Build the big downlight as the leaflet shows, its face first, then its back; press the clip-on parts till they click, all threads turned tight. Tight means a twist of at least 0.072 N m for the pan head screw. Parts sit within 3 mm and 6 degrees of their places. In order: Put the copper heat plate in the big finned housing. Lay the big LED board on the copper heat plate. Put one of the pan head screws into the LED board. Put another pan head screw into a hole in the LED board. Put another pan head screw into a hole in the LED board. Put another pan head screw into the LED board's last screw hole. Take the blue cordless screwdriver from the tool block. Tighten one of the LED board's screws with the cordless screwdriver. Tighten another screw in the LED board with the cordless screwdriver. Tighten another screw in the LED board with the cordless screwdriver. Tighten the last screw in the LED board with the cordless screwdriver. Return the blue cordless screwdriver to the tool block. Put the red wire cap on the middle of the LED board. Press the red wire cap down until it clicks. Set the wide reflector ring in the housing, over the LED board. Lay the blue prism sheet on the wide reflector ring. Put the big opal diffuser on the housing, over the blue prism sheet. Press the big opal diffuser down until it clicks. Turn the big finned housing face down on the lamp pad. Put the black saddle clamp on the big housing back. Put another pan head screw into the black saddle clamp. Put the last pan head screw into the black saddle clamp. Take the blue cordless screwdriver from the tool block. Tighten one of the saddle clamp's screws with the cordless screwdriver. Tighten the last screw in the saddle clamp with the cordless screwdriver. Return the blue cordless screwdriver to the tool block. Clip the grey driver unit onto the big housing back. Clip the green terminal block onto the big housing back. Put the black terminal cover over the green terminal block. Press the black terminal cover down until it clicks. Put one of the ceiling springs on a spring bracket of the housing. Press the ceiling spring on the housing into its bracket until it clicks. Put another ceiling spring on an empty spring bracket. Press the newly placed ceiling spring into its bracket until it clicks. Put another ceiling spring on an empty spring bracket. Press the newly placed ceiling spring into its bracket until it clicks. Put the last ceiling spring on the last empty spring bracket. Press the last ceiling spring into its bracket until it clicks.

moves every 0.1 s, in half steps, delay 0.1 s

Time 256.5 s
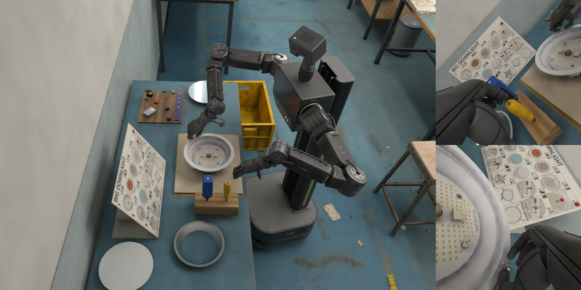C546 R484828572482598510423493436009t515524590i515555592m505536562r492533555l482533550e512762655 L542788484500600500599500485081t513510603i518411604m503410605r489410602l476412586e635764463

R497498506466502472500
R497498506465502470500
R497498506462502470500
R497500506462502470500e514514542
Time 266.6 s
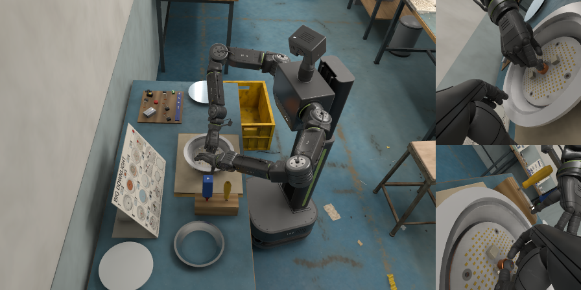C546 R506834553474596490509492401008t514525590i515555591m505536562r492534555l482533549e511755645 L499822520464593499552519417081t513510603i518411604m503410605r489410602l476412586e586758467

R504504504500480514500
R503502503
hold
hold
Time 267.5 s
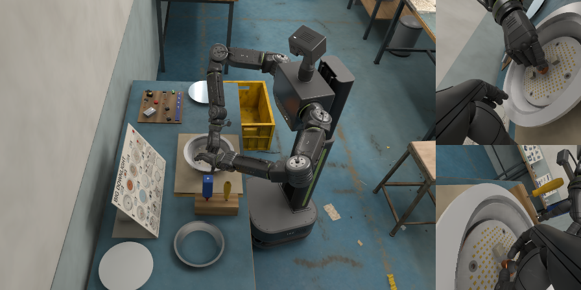C546 R506835553470594488518493402008t514525590i515555591m505536562r492534555l482533549e511756644 L499822520464593499552519417081t513510603i518411604m503410605r489410602l476412586e586758467

R501506501
R501506501
R501506501
R501506501
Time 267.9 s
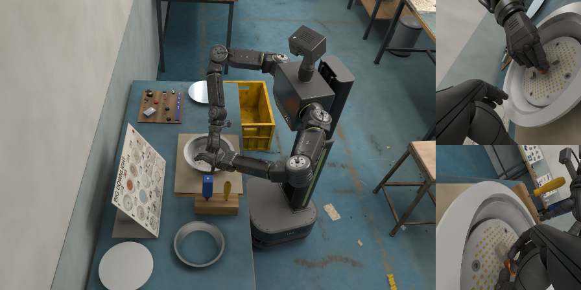C546 R506836553470594488518493402008t514525590i515555591m505536562r492534555l482533549e511757644 L499822520464593499552519417081t513510603i518411604m503410605r489410602l476412586e586758467

R503506503
R503504503
R501502504
R500500506
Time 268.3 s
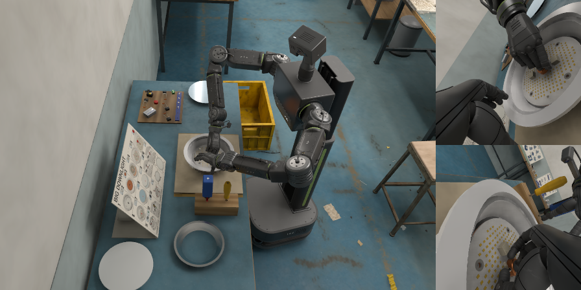C546 R506837553470594488518493402008t514525590i515555591m505536562r492534555l482533549e511758644 L499822520464593499552519417081t513510603i518411604m503410605r489410602l476412586e586758467

R500500508
R500500508
R500500508
R500500508
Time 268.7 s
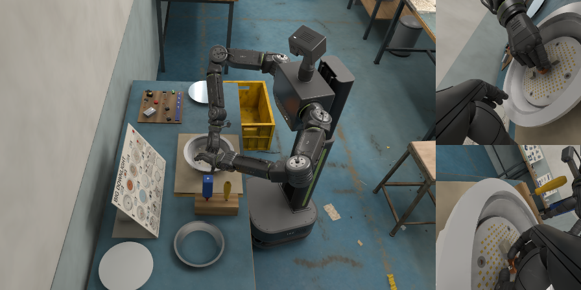C546 R506838554470594488518493402008t514525590i515555591m505536562r492534555l482533549e511758645 L499822520464593499552519417081t513510603i518411604m503410605r489410602l476412586e586758467

R500498508
R501498510
hold
hold
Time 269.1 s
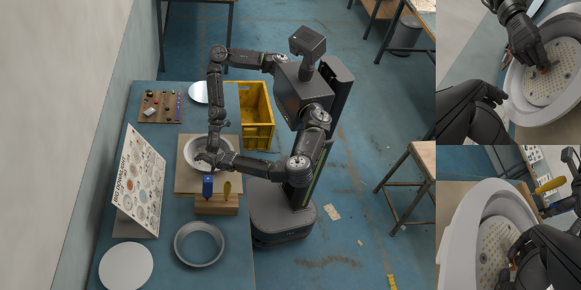C546 R505838555470594488518493402008t514525590i515555591m505536562r492534555l482533549e511758647 L499822520464593499552519417081t513510603i518411604m503410605r489410602l476412586e586758467

hold
hold
hold
hold
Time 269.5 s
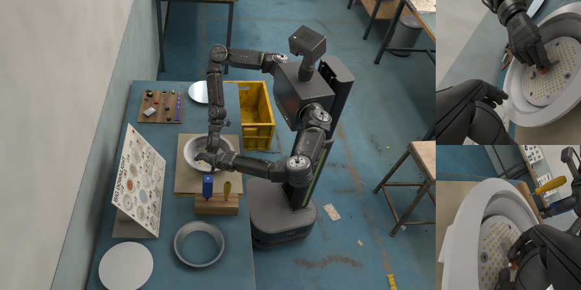C546 R505838555470594488518493402008t514525590i515555591m505536562r492534555l482533549e511758647 L499822520464593499552519417081t513510603i518411604m503410605r489410602l476412586e586758467

hold
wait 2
R500500506
R500500508
R499500510
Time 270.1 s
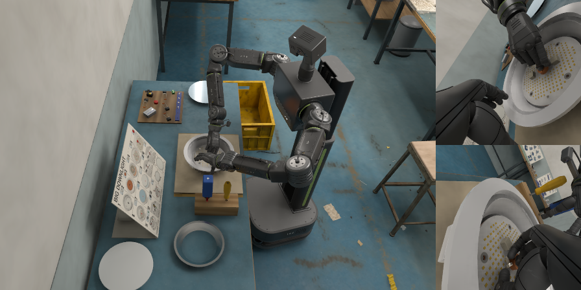C546 R505838556470594488518493402008t514525590i515555591m505536562r492534555l482533549e511758647 L499822520464593499552519417081t513510603i518411604m503410605r489410602l476412586e586758467

R500498508
R500498508
R501498510
R501500510
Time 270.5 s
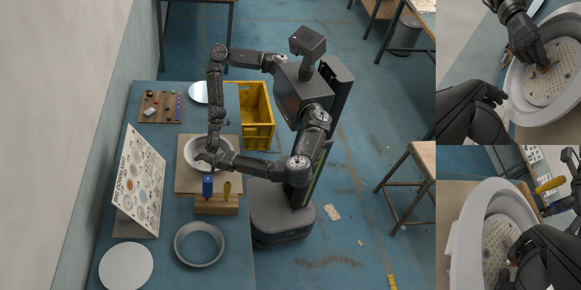C546 R505838557470594488518493402008t514525590i515555591m505536562r492534555l482533549e511757648 L499822520464593499552519417081t513510603i518411604m503410605r489410602l476412586e586758467

R500500508
R500500508
R499498510
R500498511
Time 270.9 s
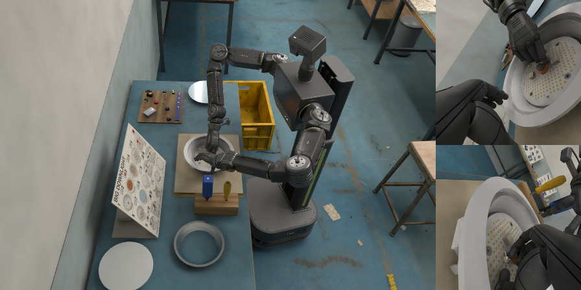C546 R505838558470594488518493402008t514525590i515555591m505536562r492534555l482533549e512757649 L499822520464593499552519417081t513510603i518411604m503410605r489410602l476412586e586758467

hold
R500500508
R500500508
hold
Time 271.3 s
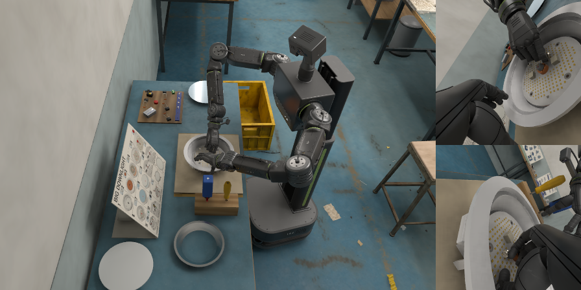C546 R504838560469594488518493402008t514525590i515555591m505536562r492534555l482533549e512757650 L499822520464593499552519417081t513510603i518411604m503410605r489410602l476412586e586758467

hold
hold
hold
hold
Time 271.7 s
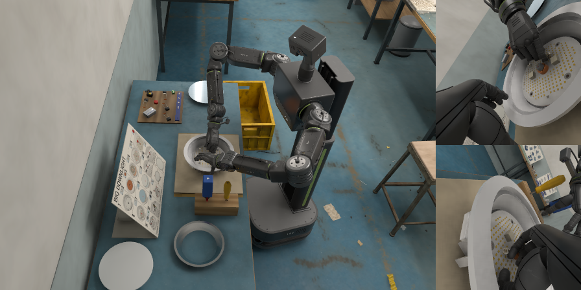C546 R504838560470594488518493402008t514525590i515555591m505536562r492534555l482533549e512757651 L499822520464593499552519417081t513510603i518411604m503410605r489410602l476412586e586758467

R501496501
R501492501
R501488501
R500484500
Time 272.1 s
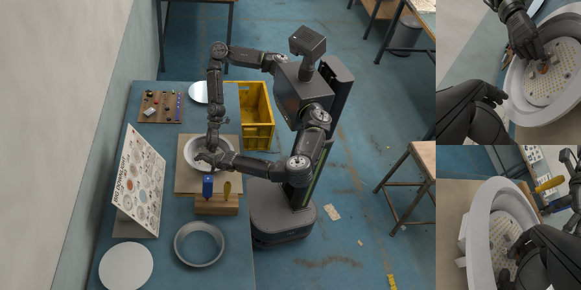C546 R504837560470594488518493402008t514525590i515555591m505536562r492534555l482533549e512756651 L499822520464593499552519417081t513510603i518411604m503410605r489410602l476412586e586758467

R500478500500514500500
R500472500500528497500
R501466501501540496500
R501460501499544496500
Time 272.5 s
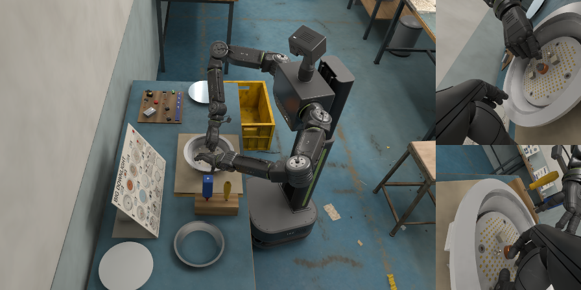C546 R504833560469595492506493400008t514525590i515555591m505536562r492534555l482533550e512757653 L499822520464593499552519417081t513510603i518411604m503410605r489410602l476412586e586758467

R503458500499544496500e500504506
R501458499499544496500e500498494
R501458499499544496500e499492487
R501458499499546496500
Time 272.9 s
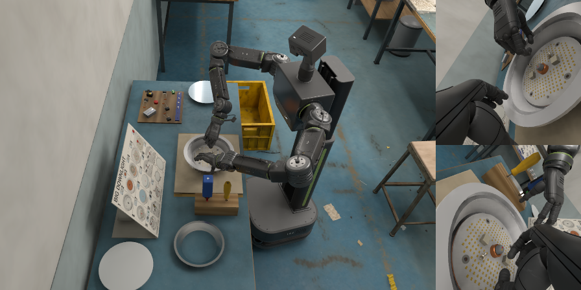C546 R504826560471596499480493402008t514525590i515555591m505536562r492534555l482533550e512758653 L499822520464593499552519417081t513510603i518411604m503410605r489410602l476412586e586758467

R501458499499546496500
R503460500499544496500
R503460500499544496500
R503458500499544496500
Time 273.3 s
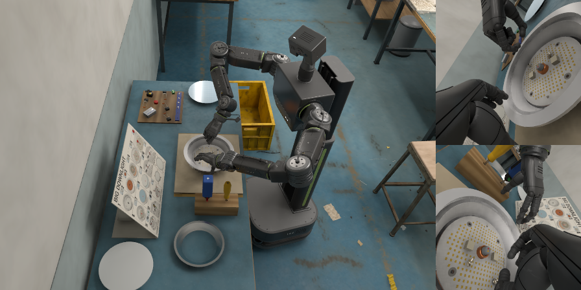C546 R504819560475597505455493411008t514525590i515555591m505536562r492534555l482533550e512756650 L499822520464593499552519417081t513510603i518411604m503410605r489410602l476412586e586758467

R504460499499544496500e499478467
R506464497497544497500e501466456
R508480494497546497500e501464451
R511500491497546497500e503468441
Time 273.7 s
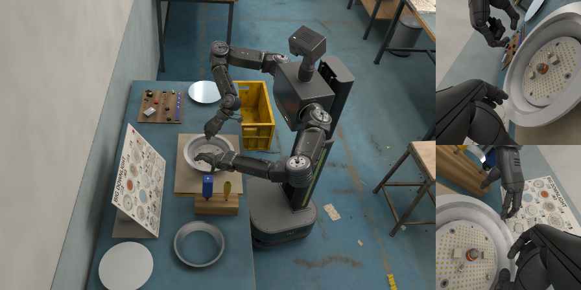C546 R505813559479597510433493426008t514525590i515555591m505536562r492534555l482533550e512751644 L499822520464593499552519417081t513510603i518411604m503410605r489410602l476412586e586758467

R510520493497544497500e504476436
R508530494496544499500e506480435
R506536497496544499500e506490438
R506536497496546499500e508490435
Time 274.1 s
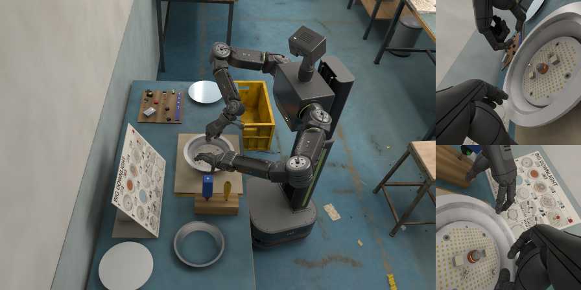C546 R507818558484598513416493447008t514525590i515555591m505536562r492534555l482533550e512748633 L499822520464593499552519417081t513510603i518411604m503410605r489410602l476412586e586758467

R504538499496544499500e510494436
R504538499496544499500e513492436
R504538499496544499500e513498439
R504538499496546499500e515498439
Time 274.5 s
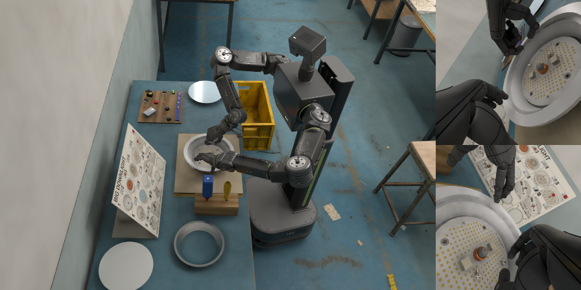C546 R507825557488598514405493470008t514525590i515555591m505536562r492534555l482533550e514747622 L499822520464593499552519417081t513510603i518411604m503410605r489410602l476412586e586758467

R503536500494546500500e517498441
R503536500494544500500e520498441
R503534500494544500500e521500442
R504532501494544500500e520502449
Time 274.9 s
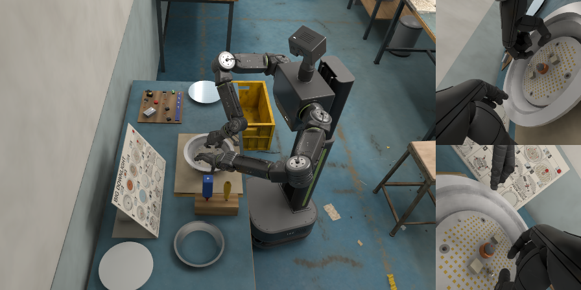C546 R508831557493599513400493497008t514525590i515555591m505536562r492534555l482533550e517746612 L499822520464593499552519417081t513510603i518411604m503410605r489410602l476412586e586758467

R504524501494544500500e521500450
R501516501496542501500e520500458
R501508501496530501500e516498470
hold
